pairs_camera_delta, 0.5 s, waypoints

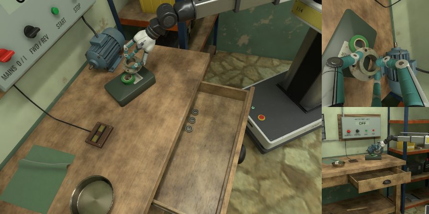R -138 -215 912, -65 53 54, -51 -83 20, 40, tips 0 -41 147, 8 4 139, -26 21 146. Camera 882, -15 -57 -81

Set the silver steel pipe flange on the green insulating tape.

position x=-24 y=+53 z=-20 rotation rx=-0.4 ry=-0.2 rz=-6.1 grip=-15 thumb thumb_x=+0 thumb_y=+20 thumb_z=-5 index index_x=+0 index_y=+0 index_z=+0 middle middle_x=+14 middle_y=-24 middle_z=-9
